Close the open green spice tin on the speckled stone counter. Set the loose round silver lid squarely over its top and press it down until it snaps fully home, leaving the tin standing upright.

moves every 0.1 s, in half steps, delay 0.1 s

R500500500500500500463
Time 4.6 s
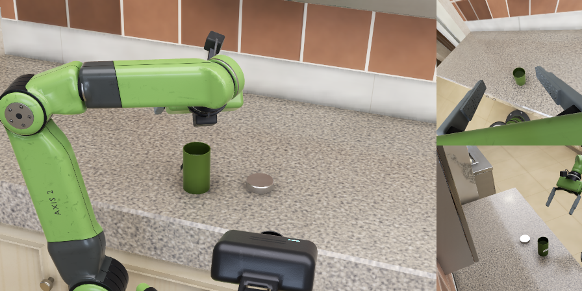C530 R492634522484556582598501518104

R508512508496504502500
R521530517492508501500
R536548528486516502500
R547558532479524502500
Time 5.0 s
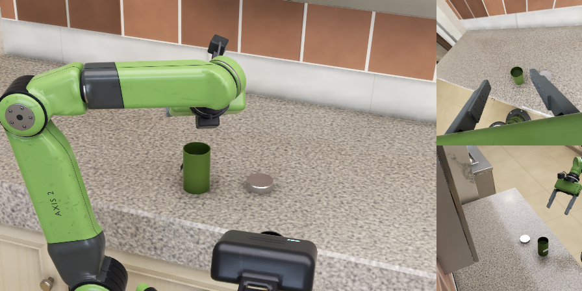C530 R496639525488560579599503513067

R552560534476530504500
R551556532473532503500
R548554529473532503500
R544550527473532503500
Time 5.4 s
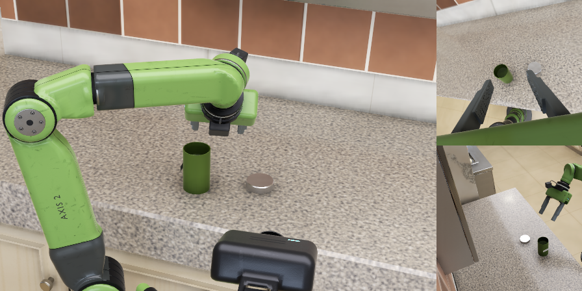C530 R506650532501573569600506492067

R543550525473532503500
R544550527473532503500
R543554525475530502500
R542558526475530502500
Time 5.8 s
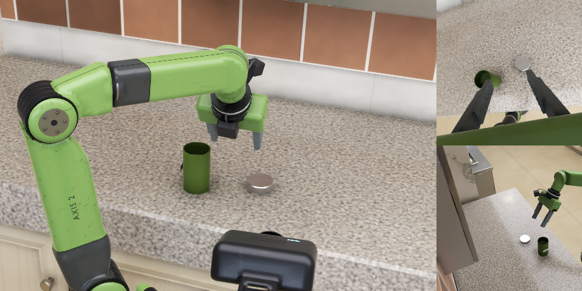C530 R514661537512584553595505470067

R540564526475530502500
R540572531476530504500
R534570529482522503500
R523558523490512502500
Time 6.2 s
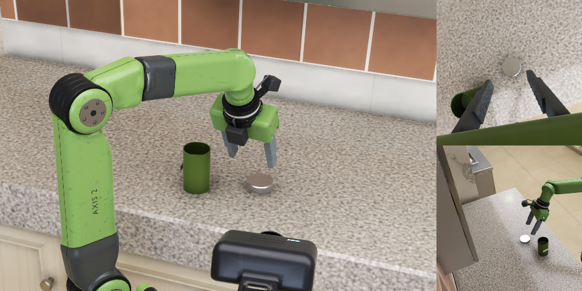C530 R522674543518592535588501453067

R510534513
R504516505
hold
hold
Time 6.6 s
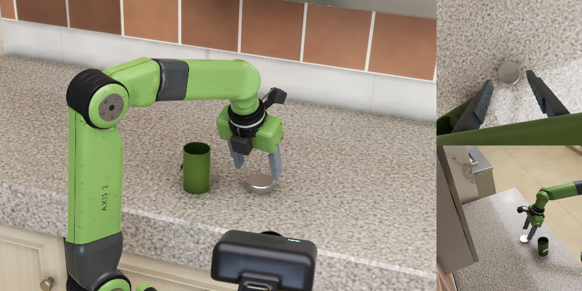C530 R524679545519592534587500451067

R497500499
R489498490500494500500
R479498481500486500500
R474498476500480500500
R474498476500476500500
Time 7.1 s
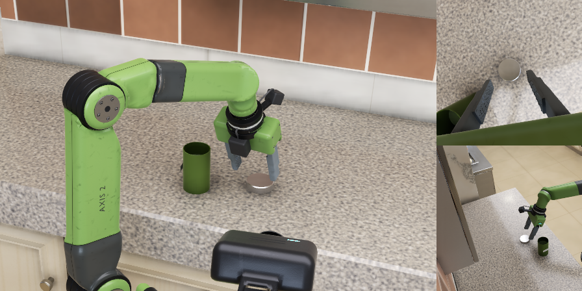C530 R521679542517592535590500456067

R477498477500474500500
R478500479500474500500
R478500479500476500500
R478500479500476500500
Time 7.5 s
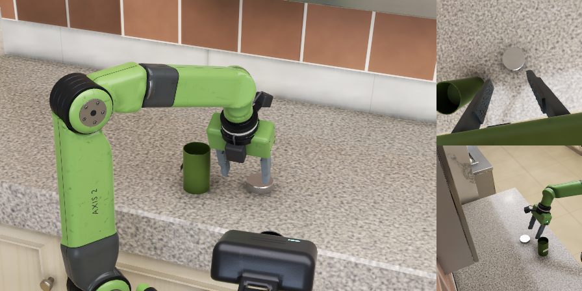C530 R516678538511592538596500473067

R478500479500476500500
R476500480500476500500
R474502476500476500500
R473508477498476501500
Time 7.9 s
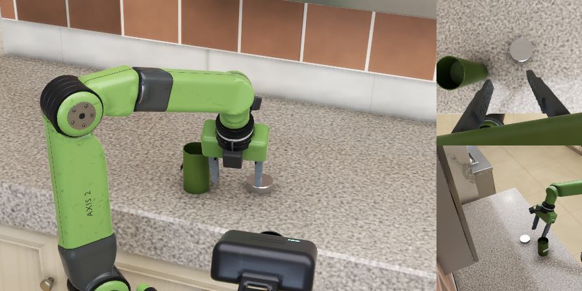C530 R512678534505592539599500489067

R477526486498482501500
R483544501500488500500
R491550510500494500500
R497542514
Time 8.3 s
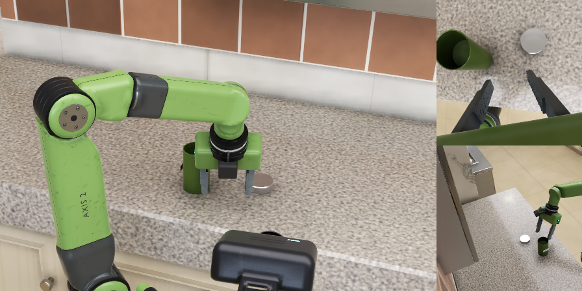C530 R507684532500592539600500501067

R500522511
R500508504
hold
hold
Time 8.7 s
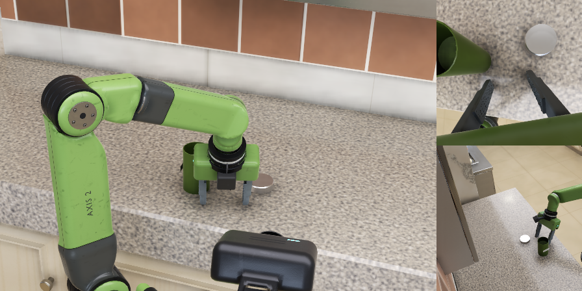C530 R507689533500592539600500501067

R512486497500508500500
R527472497500516500500
R539464505500524500500
R544468516500530500500
R543476529500534500500
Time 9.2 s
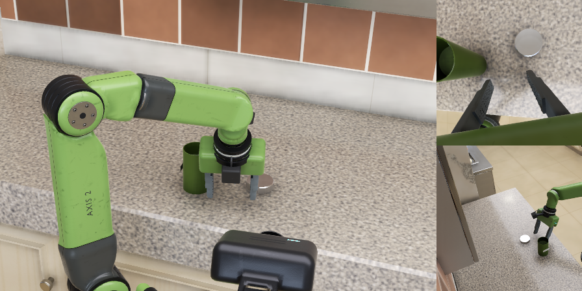C530 R513683534504592539599500489067

R542484536500534500500
R541498545500534500500
R539510549500530500500
R530522544500520500500
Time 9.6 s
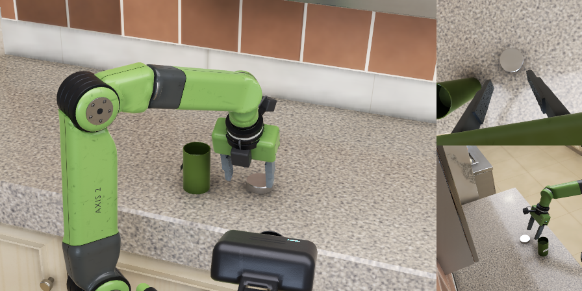C530 R521681542513592536594500466067

R521530534
R512534523502502499500
R507530517
R503518507
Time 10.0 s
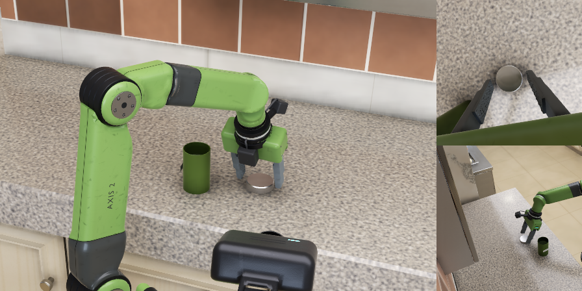C530 R525687548515592536592500460067

hold
hold
hold
R500498500500500500471
hold
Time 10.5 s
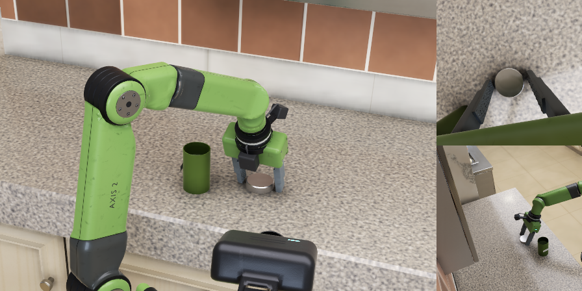C530 R525689549515592536592500461067

hold
hold
hold
hold
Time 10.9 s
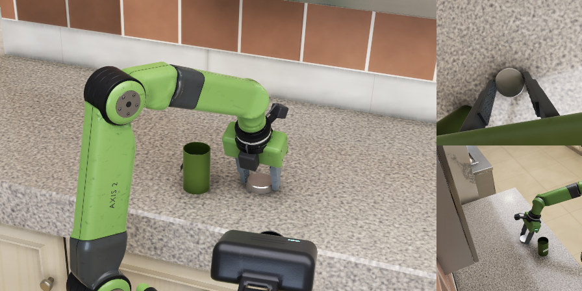C530 R525688549515592536592500461052

hold
hold
R498490501
R498470501
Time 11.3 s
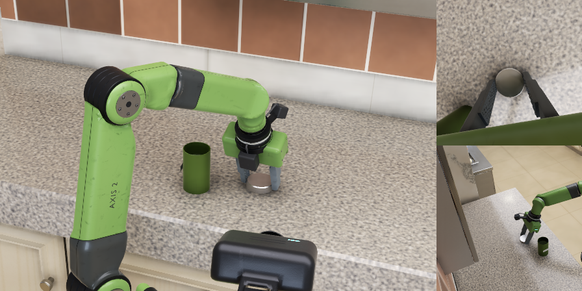C530 R525688549515592536592500461052

R492446506500502500500
R483426512500506500500
R469418520500508500500
R455418526500508500500
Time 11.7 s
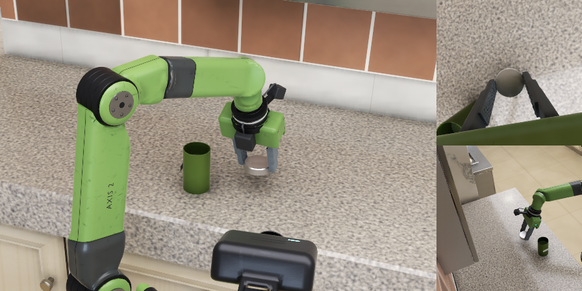C530 R522675551517592535590500457051

R443428529500508500500
R434442529500508500500
R439462520500506500500
R449480507
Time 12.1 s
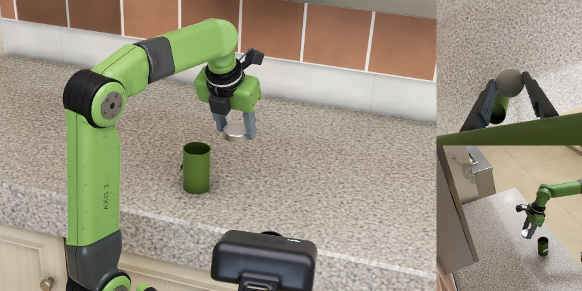C530 R510663556519592534588499453051

R467494499501502502500
R484500498
hold
hold
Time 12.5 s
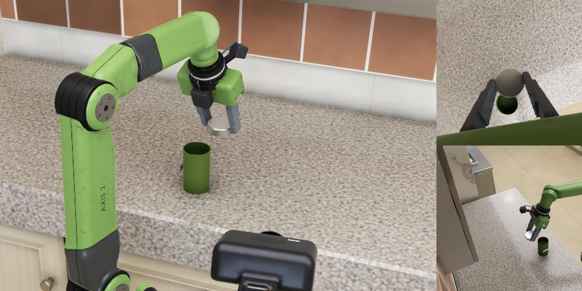C530 R506662556519592534588500452051

hold
R483500486
R467498473
R454500463
R456502464
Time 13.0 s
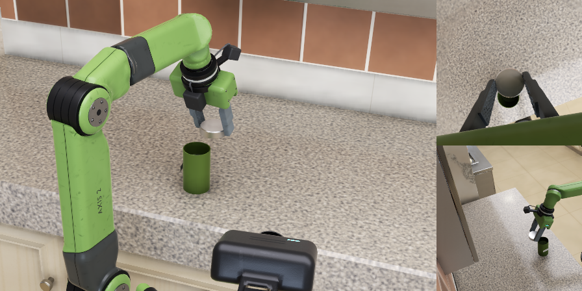C530 R500662551519592534588500452051

R464508472
R474514481
R487520490
R496520495
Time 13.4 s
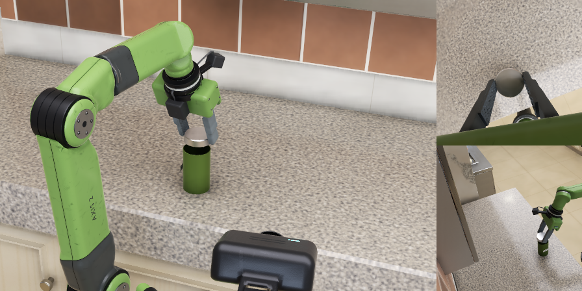C530 R495664547519592534588500452051

R500514500
hold
hold
hold
R500502500
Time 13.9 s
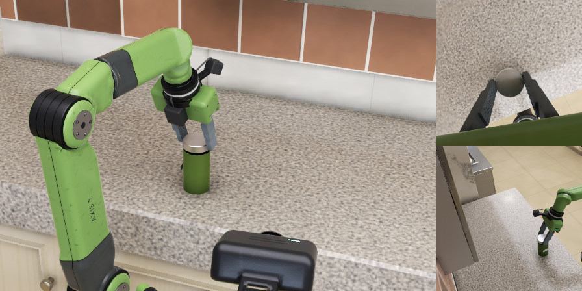C530 R495666547519592534588500452051

R500504500
R501508502
R501510502
R501512502
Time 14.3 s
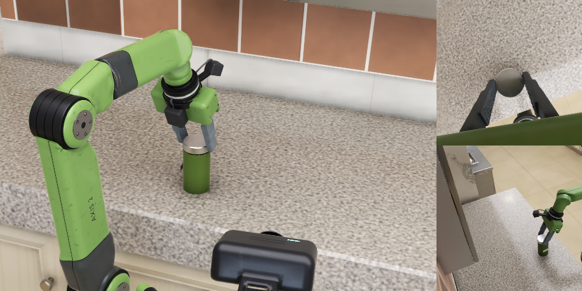C530 R495667547519592534588500452051

R500516500498500501500
R501522502
R501528502496500502500
R502532504
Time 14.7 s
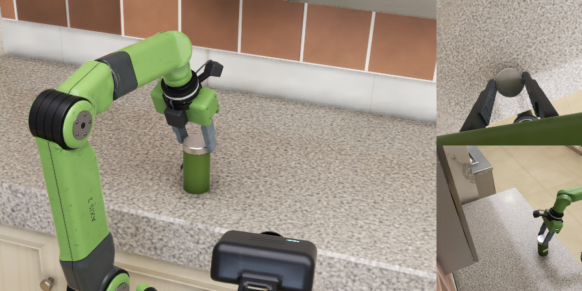C530 R495667547519592535588500452051

R502536504
hold
hold
R501500502500500500500
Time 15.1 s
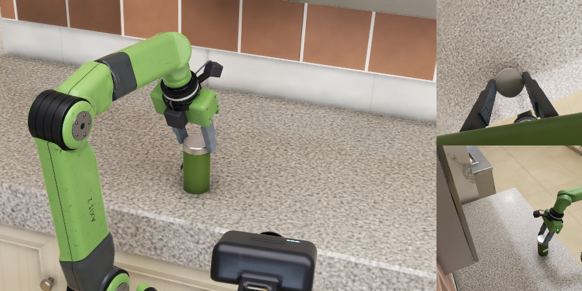C530 R495667547519592535588500452051

hold
hold
hold
hold
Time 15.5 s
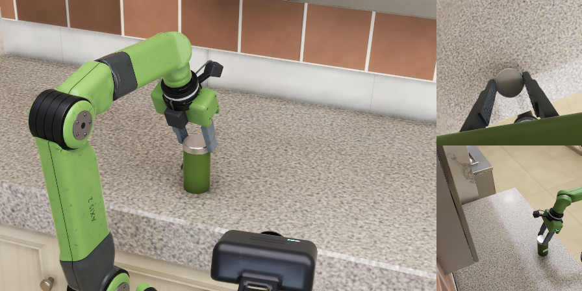C530 R495667547519592535588500452051

R499500498498500501500
R498498496
R498492496
R497486499
R500488500
hold
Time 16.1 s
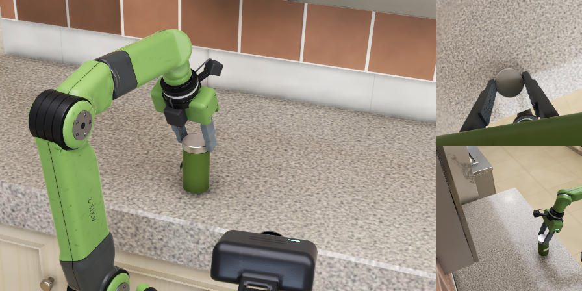C530 R495666547519592534588500452051

R500498500
hold
hold
R500506500
R500512500
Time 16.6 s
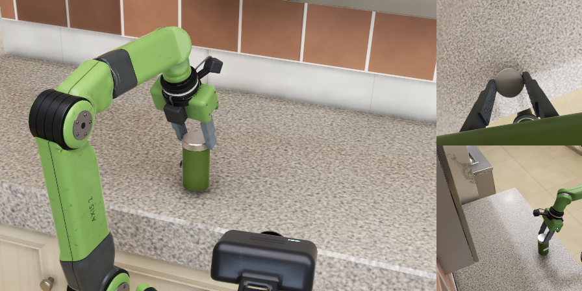C530 R495665547519592534588500452051

R500512500
R500506500
hold
hold
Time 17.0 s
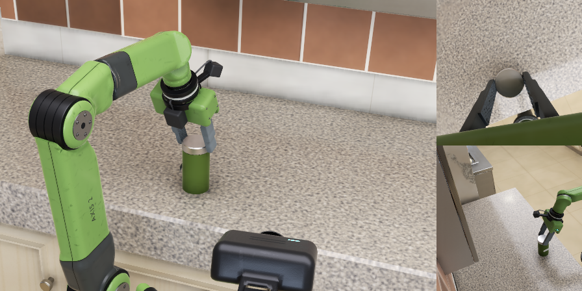C530 R495667547519592534588500452051

R500502500500498500540
R500502500500498500540
R500500500500500500540
R500500500500500500540
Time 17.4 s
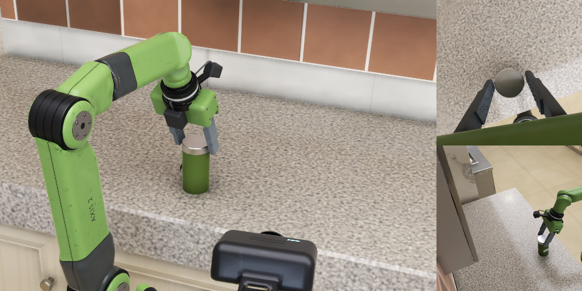C530 R495668547519592534588500452076

R500500500500500500528
hold
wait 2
R499496498
R493482490
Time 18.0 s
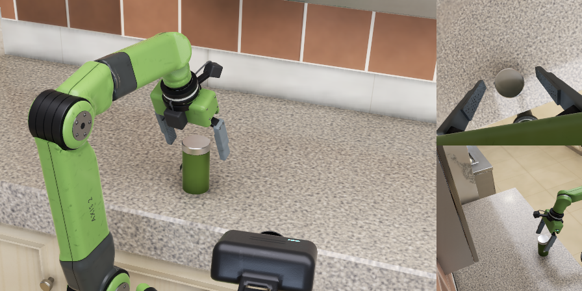C530 R495668547519592534588500452104

R488464477498500501500
R476448456
R467440438498500501500
R459442426498500501500
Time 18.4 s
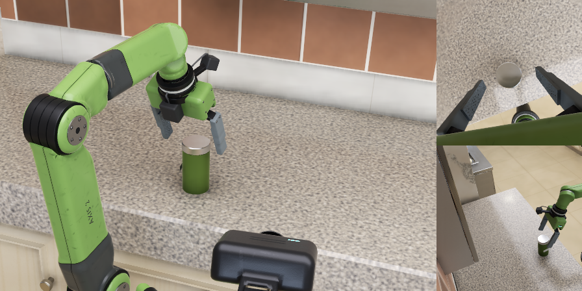C530 R491660541518592534588500452104

R460452428496500502500
R467464440
R477478458
R488490477498500501500
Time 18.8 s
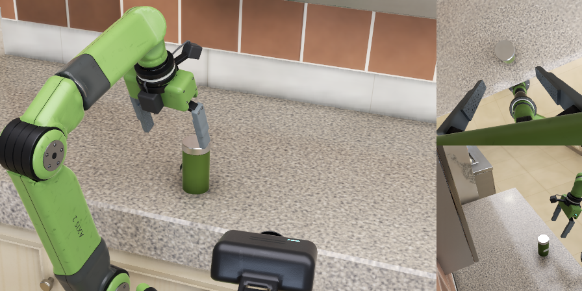C530 R484651528518593533588500452104

hold
hold
hold
hold
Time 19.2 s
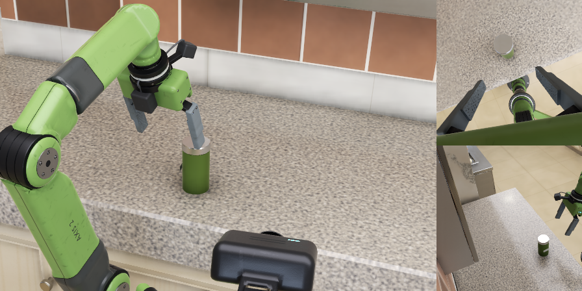C530 R483650526518593532588500452104

hold
hold
hold
hold
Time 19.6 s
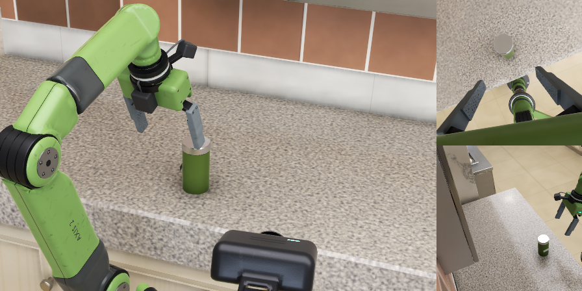C530 R483650526518593532588500452104

hold
hold
hold
hold
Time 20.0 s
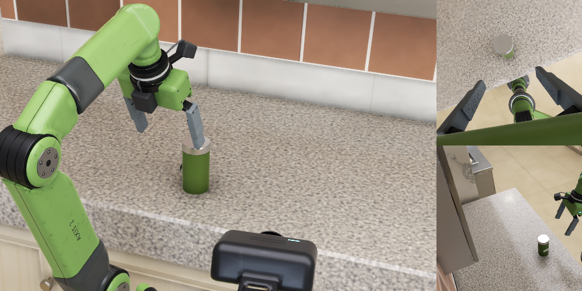C530 R483650526518593532588500452104

done
